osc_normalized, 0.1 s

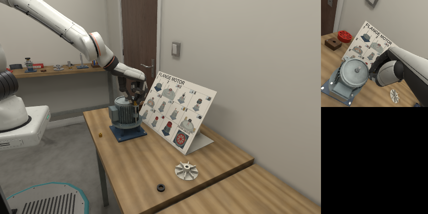R 602 -117 194, 11 3 -99, 97 23 11, 1, tips 26 57 176, 33 78 176, 8 81 178, -14 61 79, -31 59 72. Base. Camera 458 -889 512, 30 86 -41, 95 -32 3

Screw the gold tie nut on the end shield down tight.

[0.000, 0.000, 0.000, 0.000, 0.000, 0.000, 1.00, -0.034, -0.053, 0.012, -0.001, 0.018, 0.000, 0.005, 0.031, 0.012, 0.000, 0.000, 0.000, 0.000, 0.000, 0.000, 0.000, 0.000, 0.000]
